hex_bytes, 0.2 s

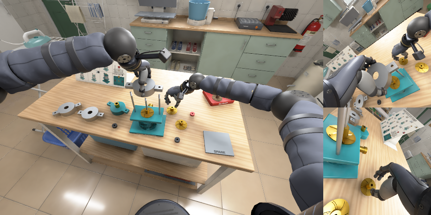R 61 526 506, 0 100 0, -79 0 61, 33, tips 15 23 124, 24 71 126, 6 70 125, -10 40 66, -22 39 60. L -65 315 403, 0 100 0, -13 0 -99, 81, tips 15 -1 124, 21 -96 125, 3 -98 125, -12 -94 122, -28 -93 107. Base. Head -6 48. Camera 586, 0 74 67, 100 0 0

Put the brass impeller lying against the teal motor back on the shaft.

800800800800800800A828008008008008008008008008008008008008008008007F38078028008008004EA800800800800800800800800800800800800800800800800800800800800
